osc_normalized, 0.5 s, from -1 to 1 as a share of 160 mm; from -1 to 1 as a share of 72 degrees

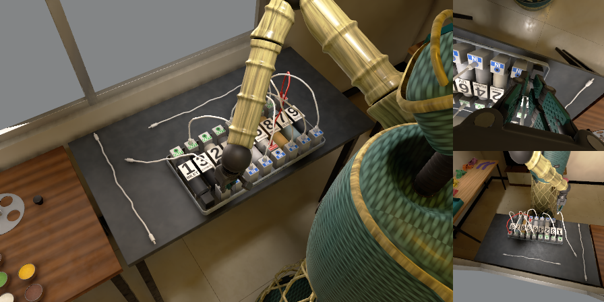R 521 -22 190, 23 -7 -97, 32 95 1, 12. Base. Camera 138 497 1295, 34 -47 -82, -80 -61 2

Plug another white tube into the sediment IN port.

[-0.011, -0.536, -0.159, -0.030, -0.089, 0.000, 1.00, 0.000, 0.000, 0.000]
